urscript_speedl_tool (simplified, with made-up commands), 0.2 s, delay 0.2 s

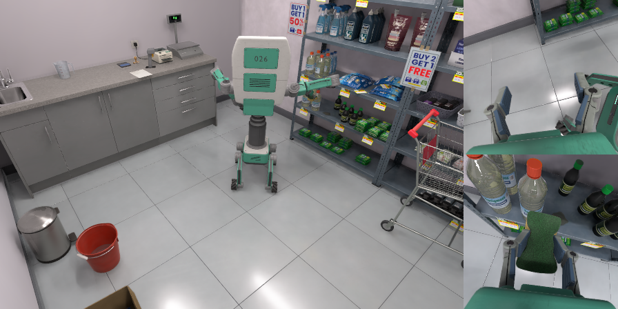R 821 1259 2813, 52 71 48, 68 0 -74, 39. L 183 1390 2781, 62 67 41, 55 0 -83, 102. Base. Camera 1955, 0 57 82, 100 0 0

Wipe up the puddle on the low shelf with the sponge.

right: speedl(in_tool([-0.095, 0.141, 0.147, -0.05, 0.00, 0.05]), a=5)
right: rq_move(173)
left: speedl(in_tool([0.000, 0.000, 0.000, 0.00, 0.00, 0.00]), a=5)
left: rq_move(31)
set_base([0.000, 0.000, 0.00])
